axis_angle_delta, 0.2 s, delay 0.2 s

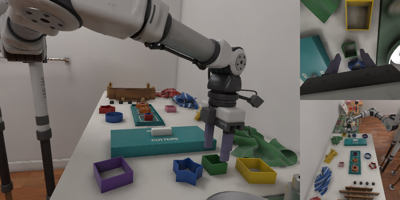R 806 16 59, 0 0 -100, 47 -88 0, 58. Base. Camera 727 -426 272, -22 95 -21, 97 23 4

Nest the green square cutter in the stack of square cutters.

position: 0.0 0.1 -2.2
base: 0.0 0.0 0.0
